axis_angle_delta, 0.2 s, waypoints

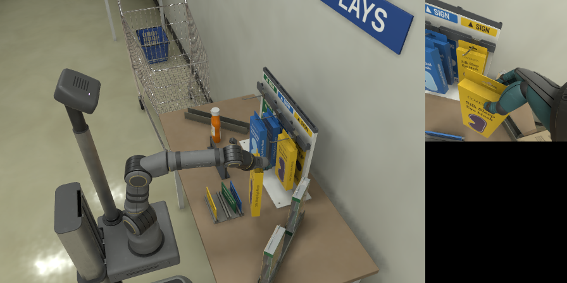R 527 -8 346, 11 43 -89, 97 -25 0, 28, tips 12 17 104, 20 58 106, 5 58 105. Base. Camera 121 -859 1344, 19 71 -68, 96 -29 -3

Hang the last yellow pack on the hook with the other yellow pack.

position: 2.2 5.4 -0.3; rotation: 0.00 0.00 1.00 9.0; gripper: 1.4; thumb: 0.1 1.2 -0.3; index: -0.1 -0.7 -0.2; middle: 0.0 -0.6 -0.2
base: 0.0 0.0 0.0
